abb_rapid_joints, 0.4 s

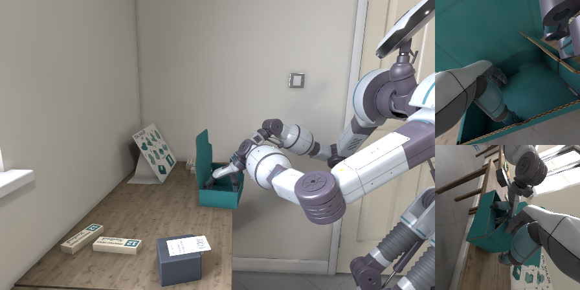R joints 22 42 12 125 60 -58 -57, 643 -368 911, 63 -15 -76, 44 88 19, 61, tips 21 17 154, 30 96 154, 6 100 155. L joints 86 11 -79 92 26 -76 71, 726 -216 803, 0 -9 -100, -99 17 -2, 97, tips 22 -1 154, 30 -117 155, 6 -118 154. Torso joints 440. Base. Camera 794 1027 1333, -3 -97 -24, -100 3 1
T_ROB_R: MoveAbsJ [21.8,42.0,11.6,124.7,60.5,-58.2,-57.0], vmax, fine, tool0;
T_ROB_R: g_MoveTo 60.8;
T_ROB_R: Set_thumb [21.2,16.9,153.5];
T_ROB_R: Set_index [29.8,96.4,154.2];
T_ROB_R: Set_middle [5.5,99.8,154.8];
T_ROB_L: MoveAbsJ [85.8,10.8,-79.0,91.6,25.8,-75.9,71.4], vmax, fine, tool0;
T_ROB_L: g_MoveTo 96.7;
T_ROB_L: Set_thumb [21.8,-0.7,154.0];
T_ROB_L: Set_index [30.1,-117.3,154.6];
T_ROB_L: Set_middle [5.8,-118.2,154.0];
Set_torso [440.4];
Set_base [0.0,0.0,0.0];

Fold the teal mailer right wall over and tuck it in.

T_ROB_R: MoveAbsJ [24.3,36.2,7.2,123.4,52.3,-60.4,-46.4], vmax, fine, tool0;
T_ROB_R: g_MoveTo 62.5;
T_ROB_R: Set_thumb [21.6,17.0,153.6];
T_ROB_R: Set_index [29.6,101.2,154.9];
T_ROB_R: Set_middle [5.5,98.8,154.8];
T_ROB_L: MoveAbsJ [85.5,10.8,-79.1,91.3,25.8,-75.4,71.3], vmax, fine, tool0;
T_ROB_L: g_MoveTo 99.1;
T_ROB_L: Set_thumb [21.7,1.6,153.7];
T_ROB_L: Set_index [30.1,-117.4,154.6];
T_ROB_L: Set_middle [5.9,-118.4,154.5];
Set_torso [439.3];
Set_base [-0.1,0.0,0.0];
